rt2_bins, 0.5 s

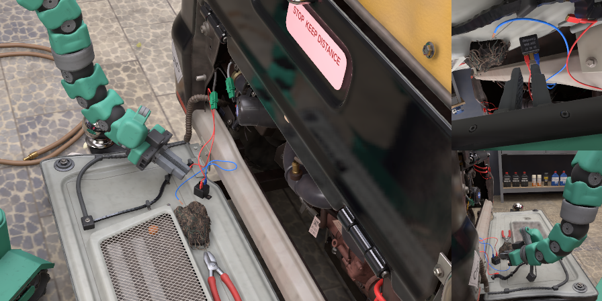R 435 -505 68, -5 -92 -38, 100 -6 1, 13. Camera -773 -1098 1242, 72 29 -63, 42 -91 6

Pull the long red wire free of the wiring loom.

0 131 132 131 140 131 158 225
